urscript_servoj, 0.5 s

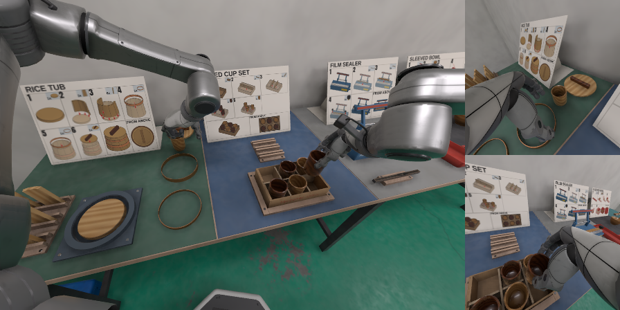R joints 107 83 -97 134 -116 63 -65, 516 -211 154, 16 33 -93, 91 -42 0, 48, tips 13 16 134, 26 81 136, 7 81 136, -11 47 60. L joints 112 53 -109 104 -97 93 -17, 603 229 135, 33 0 -94, 0 -100 0, 75, tips 11 -5 134, 26 -96 136, 7 -97 136, -11 -44 71. Torso joints 593. Base. Head 6 43. Camera 137 8 496, 72 8 -69, 11 -99 0
servoj([1.8721, 1.4540, -1.6995, 2.3375, -2.0273, 1.0966, -1.1313]) # right
rq_move(136) # right
set_thumb([0.013, 0.016, 0.134]) # right
set_index([0.026, 0.081, 0.136]) # right
set_middle([0.007, 0.081, 0.136]) # right
set_ring([-0.011, 0.047, 0.060]) # right
servoj([1.9586, 0.9333, -1.8967, 1.8115, -1.7006, 1.6229, -0.2881]) # left
rq_move(70) # left
set_thumb([0.011, -0.005, 0.134]) # left
set_index([0.026, -0.096, 0.136]) # left
set_middle([0.007, -0.097, 0.136]) # left
set_ring([-0.011, -0.044, 0.071]) # left
set_torso([0.593])
set_base([0.000, 0.000, 0.0000])
set_head([0.1108, 0.7587])

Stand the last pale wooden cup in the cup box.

servoj([1.8761, 1.4877, -1.6981, 2.3767, -2.0243, 1.1615, -1.0824]) # right
rq_move(173) # right
set_thumb([0.013, 0.031, 0.132]) # right
set_index([0.025, 0.074, 0.135]) # right
set_middle([0.007, 0.074, 0.134]) # right
servoj([1.8642, 0.9517, -1.9341, 1.5578, -1.7201, 1.5994, -0.3677]) # left
rq_move(71) # left
